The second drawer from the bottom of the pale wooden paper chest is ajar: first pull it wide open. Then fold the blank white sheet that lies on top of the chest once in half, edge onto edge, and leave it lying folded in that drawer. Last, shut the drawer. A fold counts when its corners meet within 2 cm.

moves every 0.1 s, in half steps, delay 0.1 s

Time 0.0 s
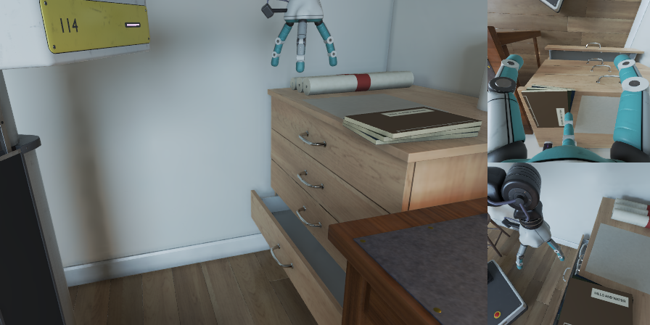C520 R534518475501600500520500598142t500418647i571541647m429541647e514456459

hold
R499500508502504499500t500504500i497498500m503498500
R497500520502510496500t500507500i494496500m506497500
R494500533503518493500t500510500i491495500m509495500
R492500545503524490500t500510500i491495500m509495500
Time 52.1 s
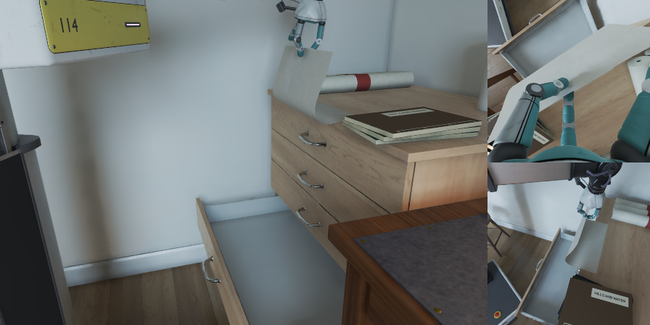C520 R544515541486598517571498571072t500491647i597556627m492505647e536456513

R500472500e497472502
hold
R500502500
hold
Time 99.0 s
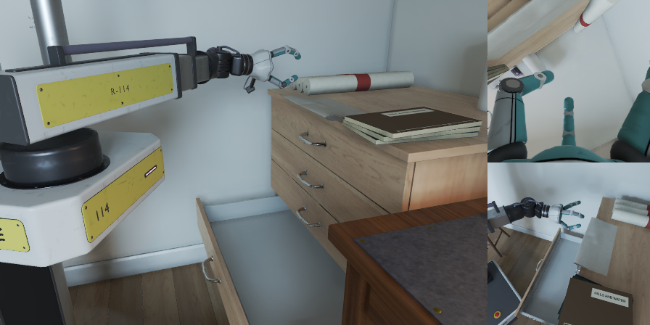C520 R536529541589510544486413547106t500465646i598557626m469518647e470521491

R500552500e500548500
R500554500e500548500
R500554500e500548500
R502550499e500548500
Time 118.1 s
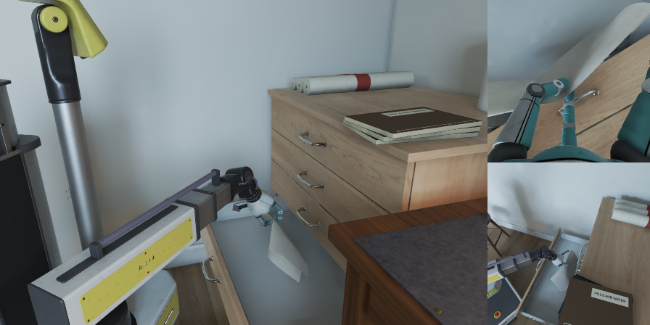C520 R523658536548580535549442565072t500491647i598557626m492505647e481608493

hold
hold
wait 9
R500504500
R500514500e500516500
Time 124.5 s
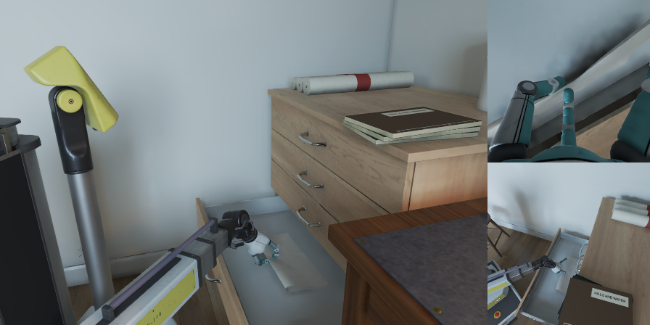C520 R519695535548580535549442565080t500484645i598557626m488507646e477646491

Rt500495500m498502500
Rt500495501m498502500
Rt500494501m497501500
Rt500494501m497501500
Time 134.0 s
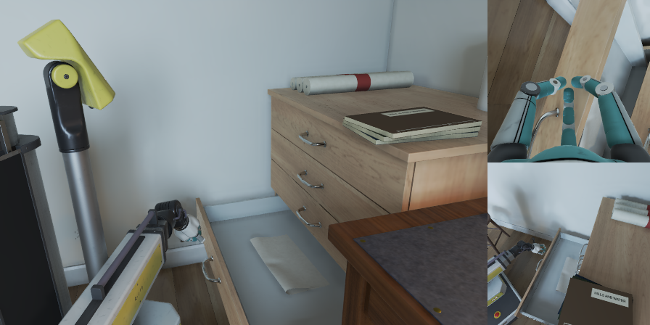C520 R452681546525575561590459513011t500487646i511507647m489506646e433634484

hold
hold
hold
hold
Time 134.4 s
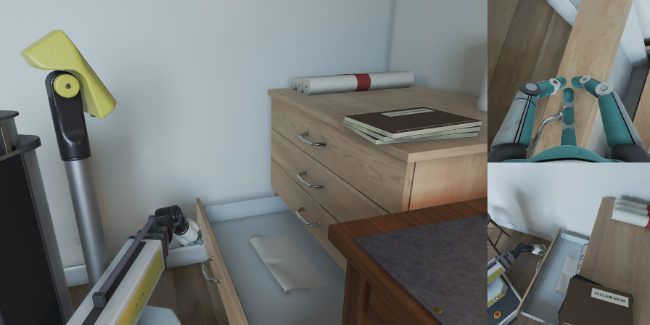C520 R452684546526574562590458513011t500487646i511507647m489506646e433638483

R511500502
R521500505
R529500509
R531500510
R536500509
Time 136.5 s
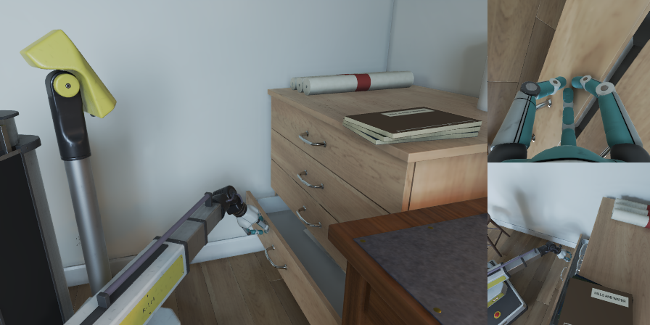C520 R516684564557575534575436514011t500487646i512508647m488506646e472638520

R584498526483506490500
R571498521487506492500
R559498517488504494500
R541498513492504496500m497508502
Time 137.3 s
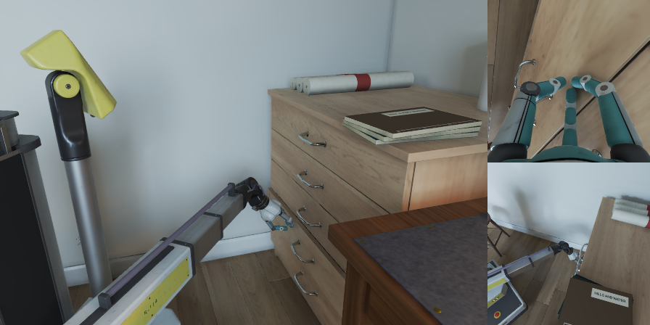C520 R539684571564575518572434521013t500487646i512507647m489512647e489638537

Rm498500500
Rm501492499
Rm501491499
Rm502493499
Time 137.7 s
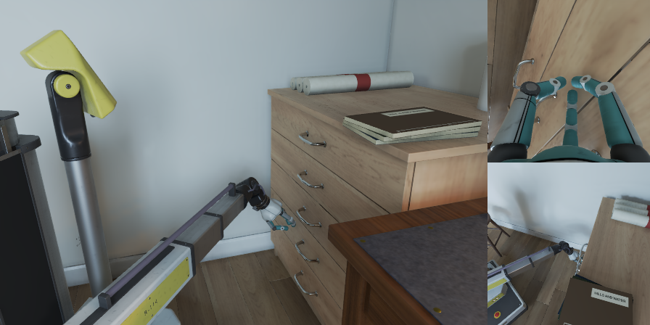C520 R539684571564574518571433520015t500487646i512507647m487514648e489638537

hold
hold
R501498502
R504498502
R507500503
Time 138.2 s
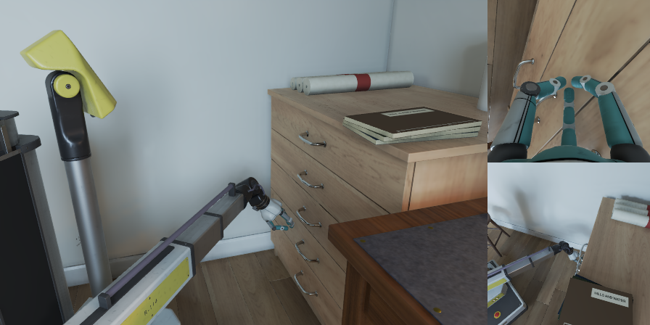C520 R539684571564574518571433521011t500487646i512507647m489507647e489638537

R511500502
R512500504
R512500504
R511500505
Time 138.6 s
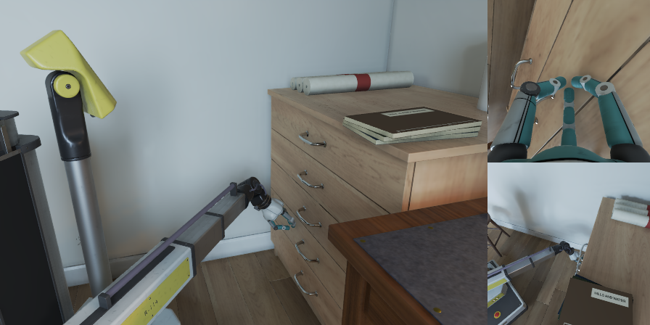C520 R541684571564574518571433520011t500487646i512507647m489507647e491638538

R512500504
R512500504
R512500504
R511500505
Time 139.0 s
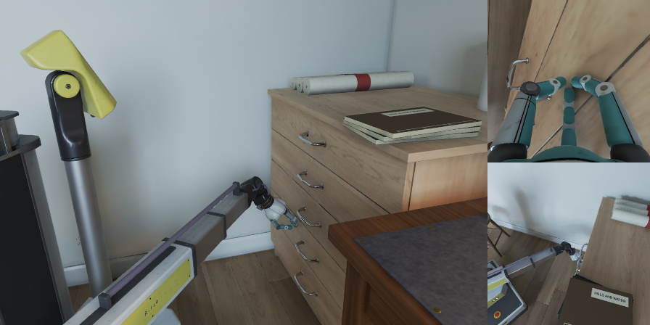C520 R544684572564574518572433521011t500487646i512506647m489506647e493638539

R512500504
R515500504i501503501
R518500505m499505500
R518500505i502506502m499506501
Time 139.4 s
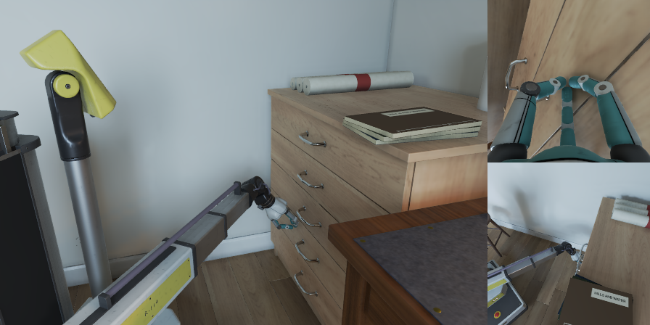C520 R544684573564574518572433521007t500487646i510502645m489502646e494638539

R502500499i503508503m498508502
Ri504509504m497509503
Ri504510504m497509503
Ri503509503m497509503
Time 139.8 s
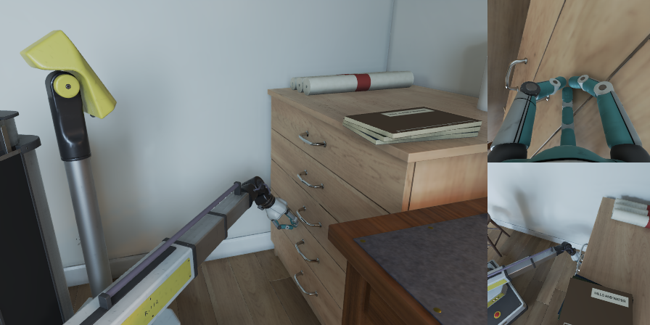C520 R544684573564575518572433521007t500487646i510503645m490503645e494638539

Ri503510504m497509504
Ri504511503m496510504
Rt500499500i505512503m495511504
R496498498t500495500i509514503m491513503
R479498495t500492500i513517503m486516503
R458498488t500490500i517517502m482517502
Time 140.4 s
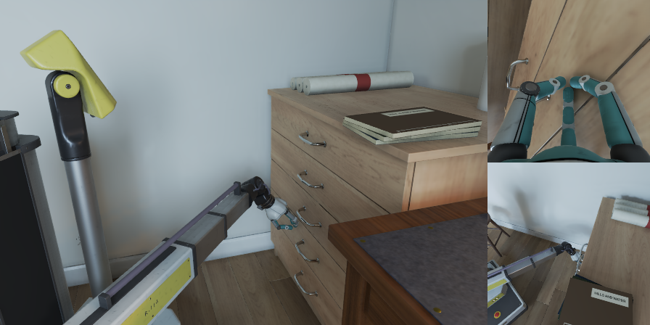C520 R544684572564575518572433521011t500485646i512507646m489507646e493638539

R440500484t500489500i518514500m481513500
R426500478t500489501i511503499m490502499
R422500476t500488500i506497498m495497498
R423500478t500488500i504496499m496497499
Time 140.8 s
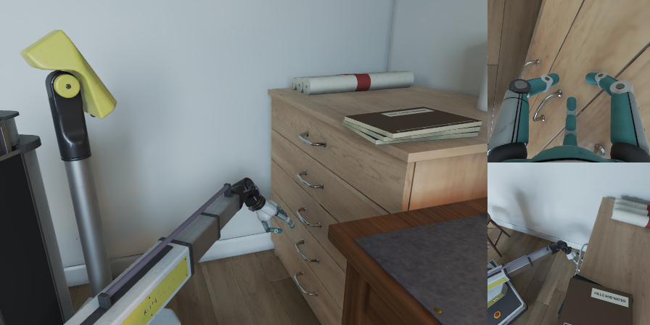C520 R535684570564574518572433520050t500474646i528523648m471523648e483638535

R433500481500502500500t500488499i506500499m494501499
R449500487t500489500i508503500m491504500
R466500490t500489500i510505500m490505500
R480500492t500489500i510506500m490505500
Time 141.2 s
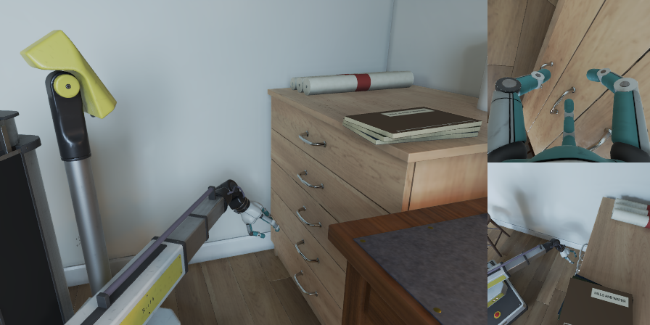C520 R519684565564574518572433520067t500458646i536521647m464521646e471638531

Rt500488500i510506500m490506500
Rt500488500i510506500m490506500
Rt500488500i511506500m489506500
Rt500489500i511506500m489506500
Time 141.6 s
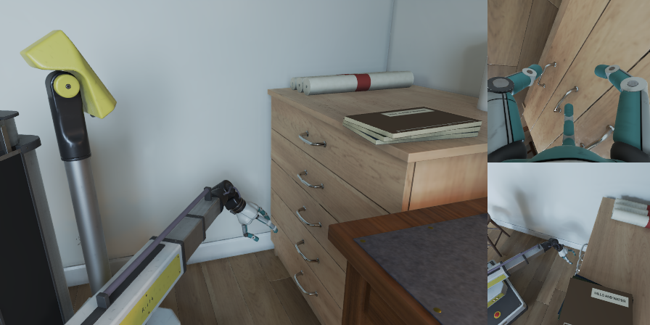C520 R517684564564574518572433520094t500444647i547527647m453527647e469638530

hold
hold
hold
Rt500499500
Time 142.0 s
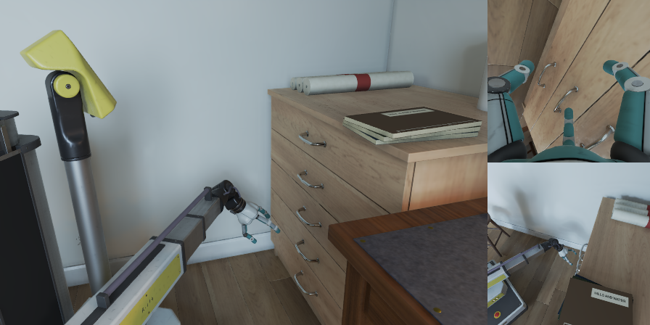C520 R517684564564574518572433520117t500434647i557533647m443533647e469638530

hold
hold
hold
hold
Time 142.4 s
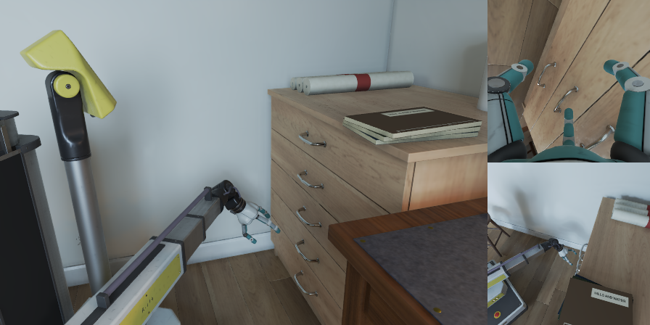C520 R517684564564574518572433520118t500433647i558533647m442533647e469638530

hold
hold
hold
hold
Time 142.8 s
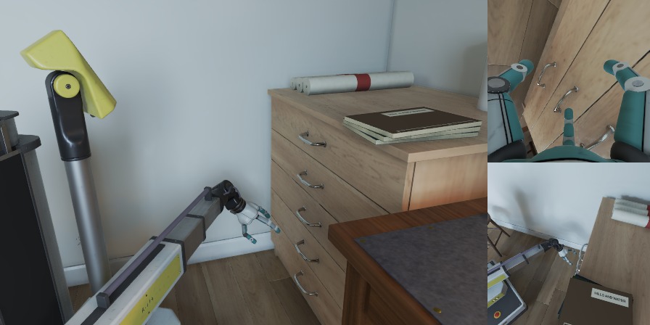C520 R517684564564574518572433520118t500433647i558533647m442533647e469638530

done
